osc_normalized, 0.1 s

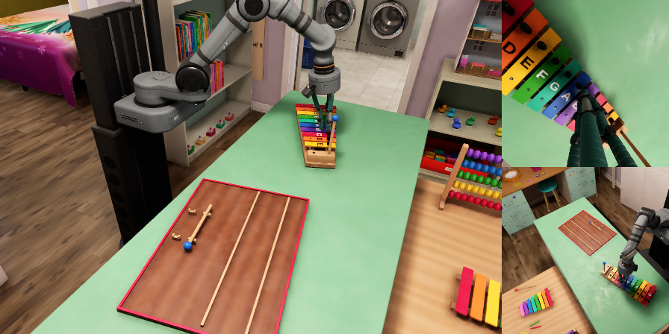R 614 219 60, 15 6 -99, 91 37 17, 16. Base. Camera 874 -888 665, -36 73 -58, 89 46 2

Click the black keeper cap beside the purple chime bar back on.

[0.001, 0.001, 0.017, -0.034, 0.079, 0.000, 0.87, 0.000, 0.000, 0.000]
